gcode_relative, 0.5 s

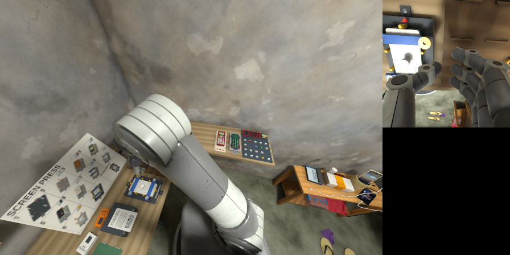R 377 418 109, 4 -1 -100, 97 -26 4, 15, tips 0 -20 176, 30 18 178, 0 18 178, -30 18 178. Base. Camera 19 153 831, 67 -3 -74, -5 -100 0

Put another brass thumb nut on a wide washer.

G91 G1 X25.4 Y-33.9 Z-6.2 A-0.2 B-0.7 C54.3 S15.9
